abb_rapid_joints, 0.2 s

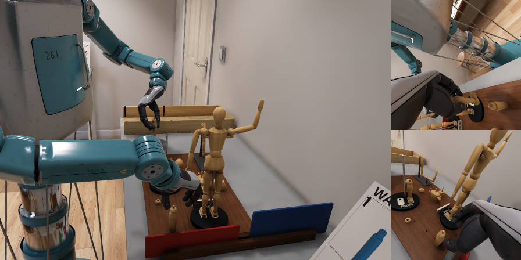R joints 36 32 -51 81 67 -48 -6, 475 -123 893, -19 25 -95, 80 60 0, 39, tips 15 20 125, 23 74 126, 6 74 125. L joints 3 59 -24 117 93 -63 -106, 315 218 960, 39 -25 -89, 51 86 -1, 11, tips 16 -34 124, 24 -61 125, 6 -60 125. Torso joints 439. Base. Camera 585 -727 1333, -12 92 -36, 99 15 6
T_ROB_R: MoveAbsJ [35.9,32.2,-50.8,80.5,67.0,-47.6,-5.9], vmax, fine, tool0;
T_ROB_R: g_MoveTo 38.6;
T_ROB_R: Set_thumb [15.0,20.4,124.6];
T_ROB_R: Set_index [23.4,73.9,125.6];
T_ROB_R: Set_middle [6.1,74.0,125.4];
T_ROB_L: MoveAbsJ [3.5,58.7,-24.1,117.2,92.8,-62.7,-106.3], vmax, fine, tool0;
T_ROB_L: g_MoveTo 11.5;
T_ROB_L: Set_thumb [15.8,-33.9,124.0];
T_ROB_L: Set_index [24.0,-60.5,125.1];
T_ROB_L: Set_middle [6.5,-60.3,125.1];
Set_torso [438.7];
Set_base [0.0,0.0,0.0];

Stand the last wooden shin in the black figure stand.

T_ROB_R: g_MoveTo 38.7;
T_ROB_R: Set_thumb [15.2,20.7,124.7];
T_ROB_R: Set_index [23.4,73.4,125.5];
T_ROB_R: Set_middle [6.1,73.6,125.3];
T_ROB_L: MoveAbsJ [3.9,55.2,-26.3,121.4,82.0,-57.3,-90.6], vmax, fine, tool0;
T_ROB_L: g_MoveTo 0.0;
T_ROB_L: Set_thumb [16.5,-45.4,120.3];
T_ROB_L: Set_index [23.0,-56.2,123.7];
T_ROB_L: Set_middle [6.2,-55.1,122.9];
Set_base [0.1,-0.2,0.0];
